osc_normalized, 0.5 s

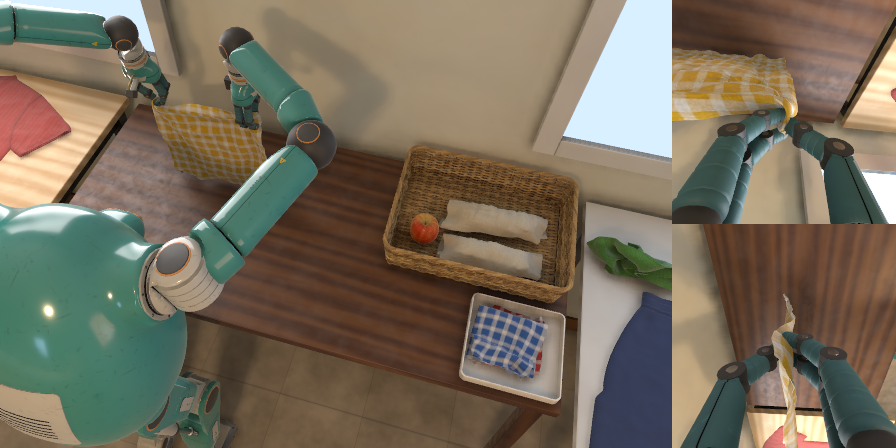R 543 -147 1055, 8 0 -100, -100 -1 -8, 0, tips 0 -6 147, 12 5 148, -12 4 147. L 554 111 1053, 24 2 -97, -8 100 0, 0, tips 0 7 146, 12 -5 147, -12 -2 147. Base. Camera -381 -610 2050, 56 15 -81, 28 -96 2

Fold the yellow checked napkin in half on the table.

[-0.078, 0.003, -0.153, -0.002, 0.052, 0.001, 1.00, 0.000, 0.000, 0.000, 0.000, 0.000, 0.000, 0.000, 0.000, 0.000, -0.059, 0.000, -0.160, 0.007, 0.064, -0.065, 1.00, 0.000, 0.000, 0.000, 0.000, 0.000, 0.000, 0.000, 0.000, 0.000, 0.000, 0.000, 0.000]
